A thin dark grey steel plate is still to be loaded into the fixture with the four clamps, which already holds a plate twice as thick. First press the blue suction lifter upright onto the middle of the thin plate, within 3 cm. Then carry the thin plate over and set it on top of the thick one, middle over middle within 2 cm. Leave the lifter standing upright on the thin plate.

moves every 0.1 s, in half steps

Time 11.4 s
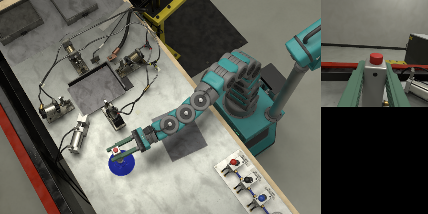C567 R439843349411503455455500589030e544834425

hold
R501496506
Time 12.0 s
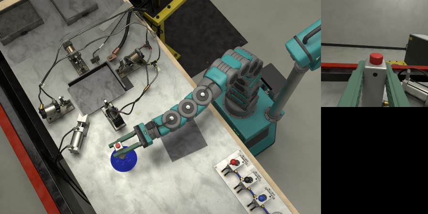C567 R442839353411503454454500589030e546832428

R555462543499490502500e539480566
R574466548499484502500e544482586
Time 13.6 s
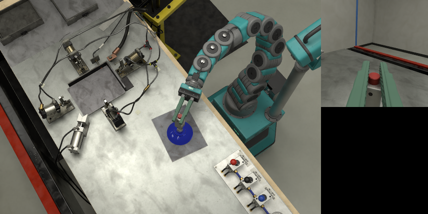C567 R500834377460502408408500540016e573834483

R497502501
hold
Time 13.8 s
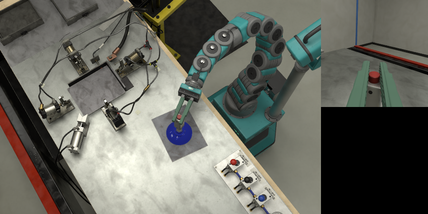C567 R500834377460502408408500540016e573834483

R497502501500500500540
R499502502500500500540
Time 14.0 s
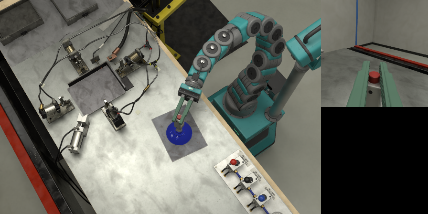C567 R500834377460502408408500540016e573834483

R497500501500500500540
R497500501500500500540
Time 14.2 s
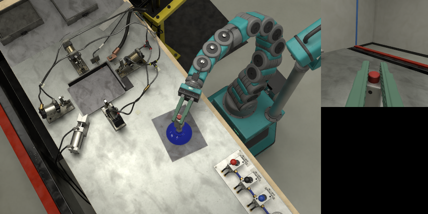C567 R500834377460502408408500540022e573834483

R497500501500500500540
R500500500500500500533
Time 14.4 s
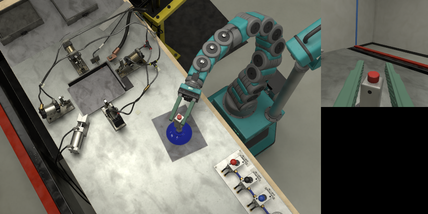C567 R500834378460502408408500540040e573834483

hold
hold
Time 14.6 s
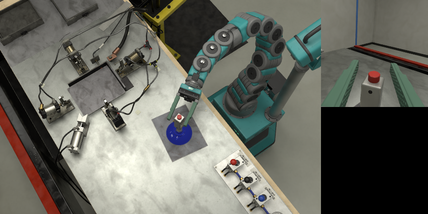C567 R500834377460502408408500540054e573834483

hold
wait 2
R497504501
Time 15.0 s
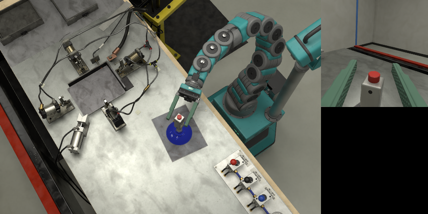C567 R500834377460502408408500540060e573834483

R497510501500502500500
R496516502500506500500
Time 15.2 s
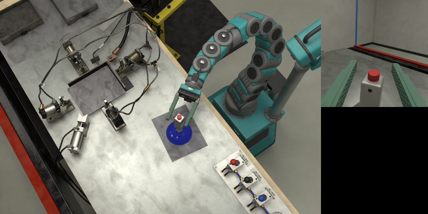C567 R500836377459502409409500541060e572835483

R497522501500508500500
R497524501501508498500
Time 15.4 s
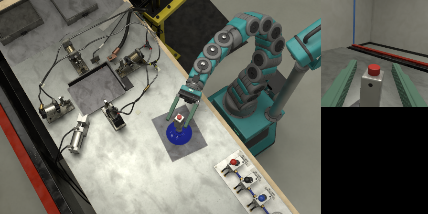C567 R500838377457502410410500543060e572836485

R496522502501508498500
R500518500500506500500
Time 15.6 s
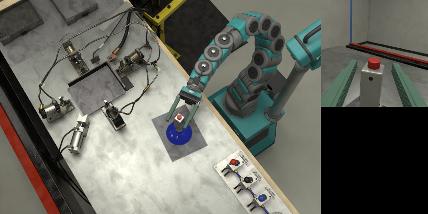C567 R499841378454502411411501546060e572838486

R500512500502506501500
R500506500
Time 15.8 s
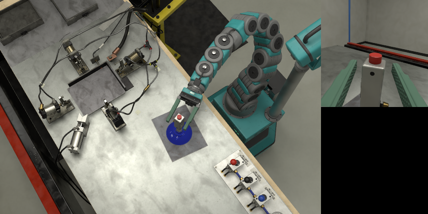C567 R499842378453502412412500547060e571839486

hold
hold
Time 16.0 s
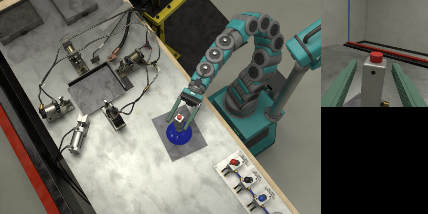C567 R499843377452503412412500548060e571839486

hold
hold
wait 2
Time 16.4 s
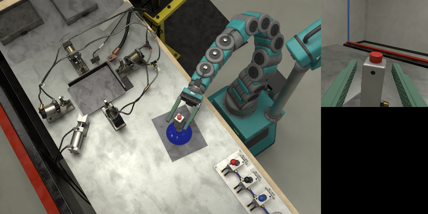C567 R499842378452503412412500548060e571839486

R498500499
hold
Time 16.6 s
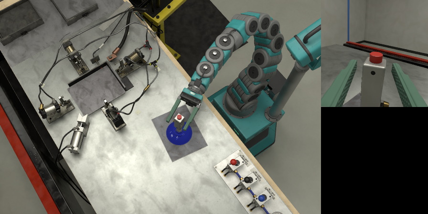C567 R499843377452503412412500548060e571839486

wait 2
R497498501500500500460
R497500501500500500460
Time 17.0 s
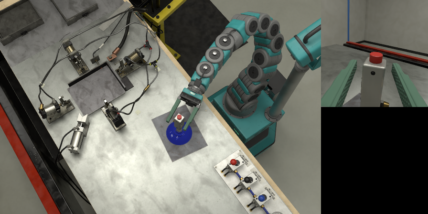C567 R499842377452503412412500548060e571839486

R500500500498500499460
hold
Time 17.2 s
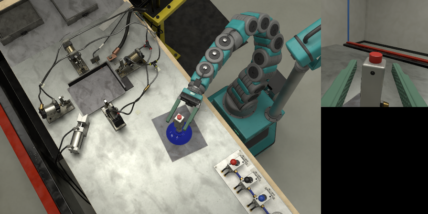C567 R499842377452502412412500548060e571839486

hold
R497500501502500501460
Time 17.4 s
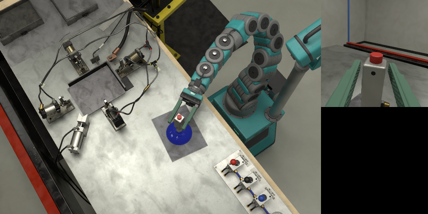C567 R499842377452502412412500548043e571839486

R497500501500500500460
R499500502500500500466
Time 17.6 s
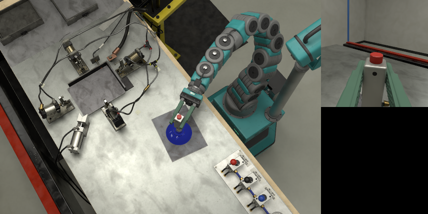C567 R499842377452502412412500548030e571839486

hold
hold
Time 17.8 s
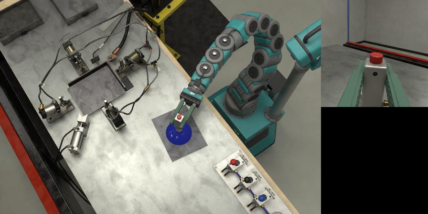C567 R499842377452503412412500548030e571839486

hold
R499502502
R499504502
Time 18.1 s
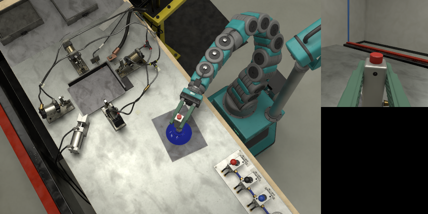C567 R499842377452502412412500548030e571839486

R499508502
R499510502
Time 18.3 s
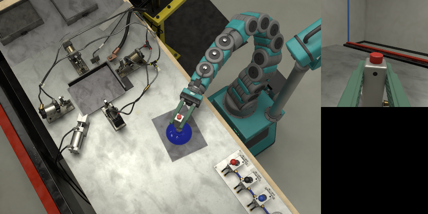C567 R499842377452502412412500548030e571839486

R500514500
hold
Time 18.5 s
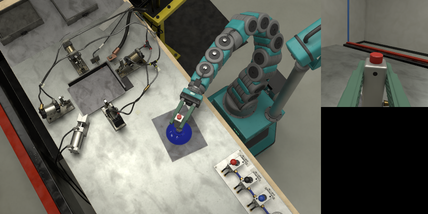C567 R499842377452502412412500548030e571839486

R500516500
hold
hold
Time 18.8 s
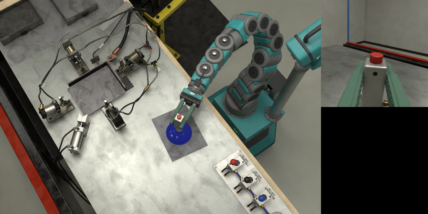C567 R499842377452502412412500548030e570839486

R497502501
R493488496498500499500
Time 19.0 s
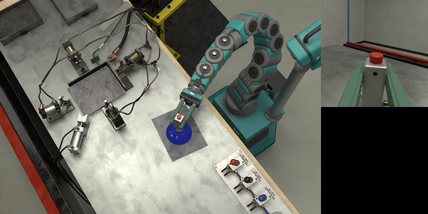C567 R499842377452502412412500548030e571839486

R486474489498502499500
R481460481500504500500
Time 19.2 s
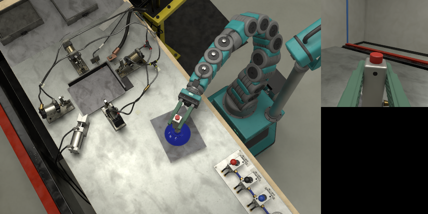C567 R497839375451502413413501549030e570838484

R477456469499506502500
R469456456497510501500
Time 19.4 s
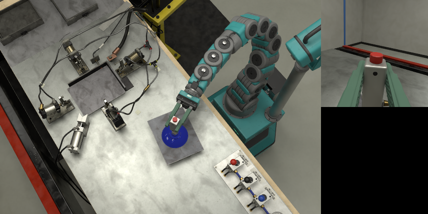C567 R494835371449501414414499551030e569834480

R459460445497514498500
R455464437497516501500
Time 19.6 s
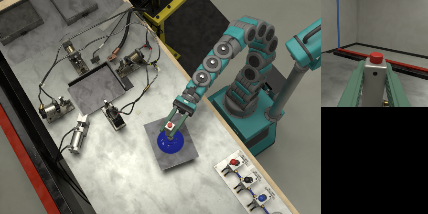C567 R489831364444501417417500556030e566831472

R451462440496520502500
R450464444496524500500
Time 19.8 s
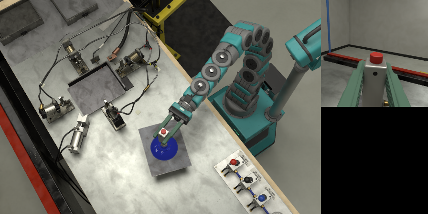C567 R483828357437499422422500563030e562829464

R459462457494524501500
R465458473495522504500
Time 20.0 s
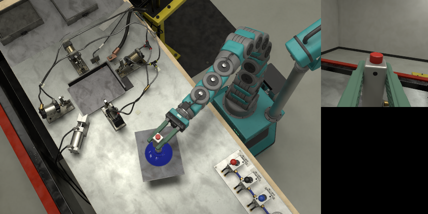C567 R478824352431497428428500569030e562827454

R472458489496522502500
R475454503495524504500e554486421
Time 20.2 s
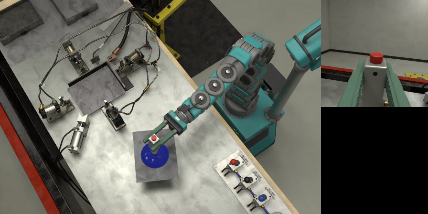C567 R475819351425495435435501576030e567825445

R477450516498524506500e520492458
R477448532499524502500e497490491
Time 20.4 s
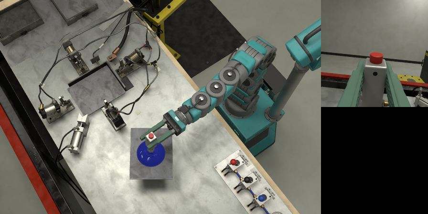C567 R472815353419494442442499581030e570825439

R478444552500528500500e485488512
R478436567498530499500
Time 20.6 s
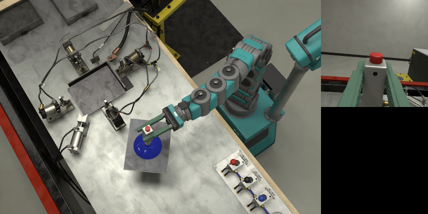C567 R469810359413495451451498587030e567823441

R472442577497528498500
R467446584495528497500
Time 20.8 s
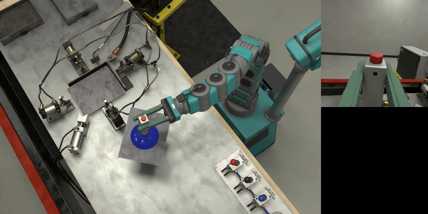C567 R465805368408497461461499592030e566822443

R461456587498528499500
R455464588497526501500
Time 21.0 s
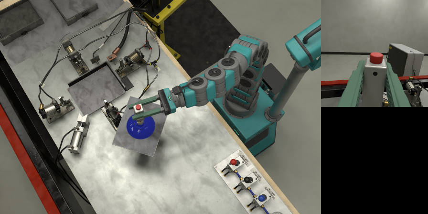C567 R460801377405498470470499595030e565821443

R451470587497526501500
R447480585499524497500
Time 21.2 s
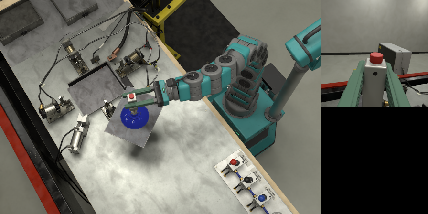C567 R454799386402499479479499598030e563820443

R445486581498524499500
R442488582498524499500e465504499
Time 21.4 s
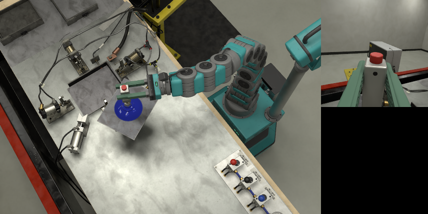C567 R448799394401499488488500599030e560820443

R441490581498522499500
R440492578498522499500
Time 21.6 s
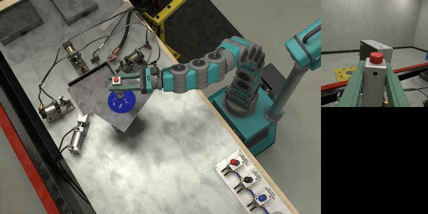C567 R441799403400500496496500600030e555821443

R440498578498522499500
R441502573498522499500
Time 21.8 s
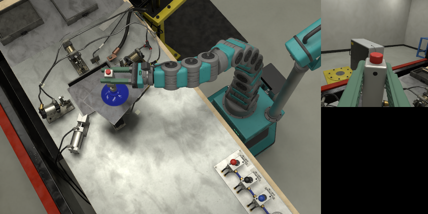C567 R433800411400500504504500600030e550822442

R437504571499522497500
R437508569499522497500
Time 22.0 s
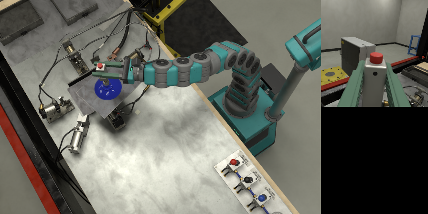C567 R426802418401502513513500599030e545823441

R439516565498522499500
R439522561499520497500
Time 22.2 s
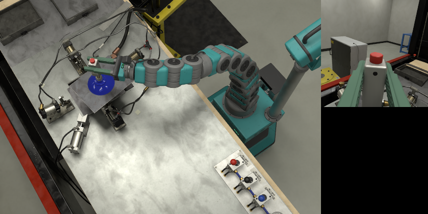C567 R418805425402502521521500598030e539825438

R446528551499518497500
R454536537499516497500
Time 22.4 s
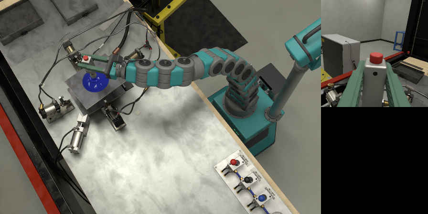C567 R412809430404503527527500596030e533828436

R466544523498512499500
R477548516500508500500
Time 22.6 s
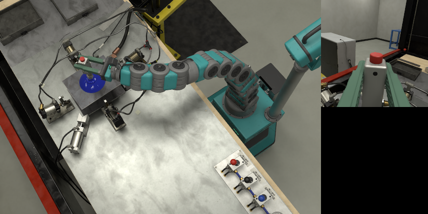C567 R408815432405503531531501595030e529830435

R486546510500506500500e483518504
R493544507
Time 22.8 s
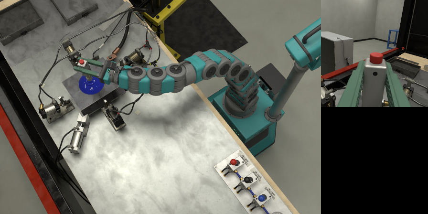C567 R406821433405503532532500595030e527832435

R498538503
R500532504
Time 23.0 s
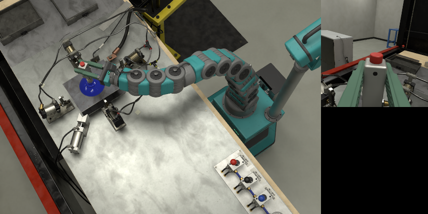C567 R406826433406503533533500595030e527833436

R500522500
R502510501500502500500
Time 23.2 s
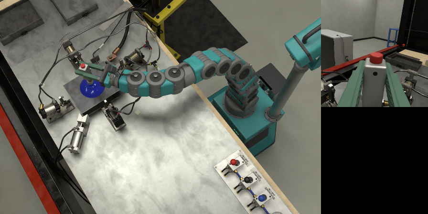C567 R406829433406503533533500594030e527833437

R503502502
hold
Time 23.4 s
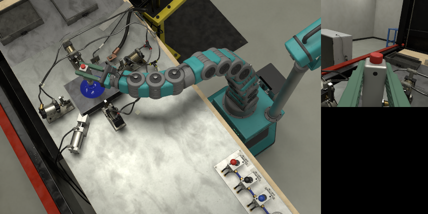C567 R406829434406503533533500594030e527834436

hold
R503496499
